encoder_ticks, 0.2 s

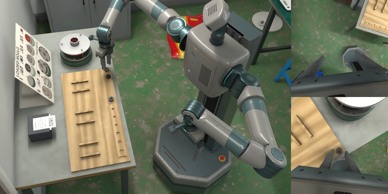R joints 61 93 -74 127 -96 79 -80, 374 -511 54, 0 0 -100, -91 -41 0, 45. L joints 105 55 -78 122 -70 106 -110, 470 282 294, 0 0 -100, 0 -100 0, 128. Torso joints 680. Base. Camera 1098 757 1608, -39 -47 -79, -80 60 3
2743,3111,1211,3492,951,2946,1142,45,3238,2678,1166,3433,1257,3253,799,128,680,0,0,2048

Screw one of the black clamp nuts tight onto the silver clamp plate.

2729,3104,1199,3487,934,2926,1146,45,3238,2678,1165,3433,1257,3253,799,128,680,0,0,2048
